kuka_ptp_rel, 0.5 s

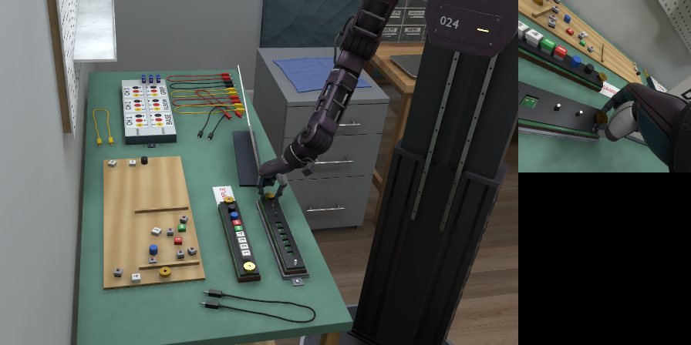R joints -35 22 -5 83 -32 -45 107, 149 -360 42, 0 0 -100, 40 -92 0, 12, tips 13 22 104, 13 56 106, 6 38 53, -8 36 47, -18 35 43. Torso joints 909. Base. Camera 1223 226 896, -73 -42 -54, -54 84 7

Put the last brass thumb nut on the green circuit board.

PTP_REL {A1 0.88, A2 10.23, A3 -2.50, A4 13.18, A5 12.21, A6 -7.38, A7 -10.97}
GRIP(23.0)
SET_thumb({thumb_x 0.3, thumb_y -6.1, thumb_z 0.0})
SET_index({index_x -0.2, index_y 7.3, index_z -0.1})
SET_middle({middle_x -1.0, middle_y -1.2, middle_z 7.8})
SET_ring({ring_x 0.1, ring_y -2.8, ring_z 7.4})
SET_little({little_x 0.5, little_y -1.7, little_z 5.6})
